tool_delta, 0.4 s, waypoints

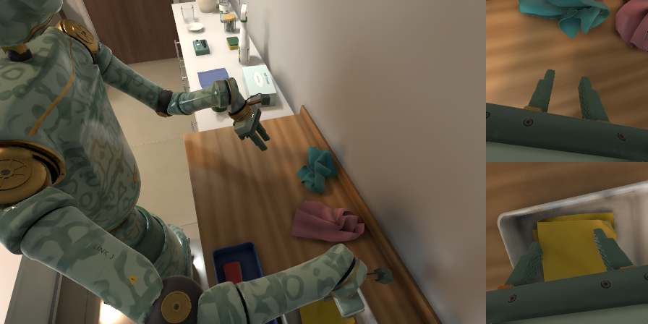R 225 708 178, 27 96 4, 26 -4 -96, 71. L 63 642 623, 55 82 -14, -25 0 -97, 34. Base. Camera 767, -1 77 64, 100 1 0

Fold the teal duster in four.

R475507436503489484505 L500500500 B500500500
